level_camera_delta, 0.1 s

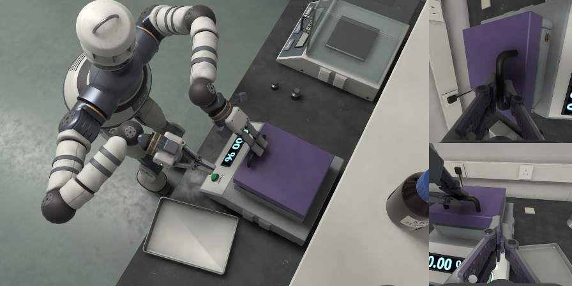R -108 1153 415, 88 34 -34, -36 0 -93, 0. L 28 1149 476, 59 73 -34, -63 68 37, 11. Camera 1386, -7 92 39, 100 8 0

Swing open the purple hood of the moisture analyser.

R521504499 L511464494493499488489
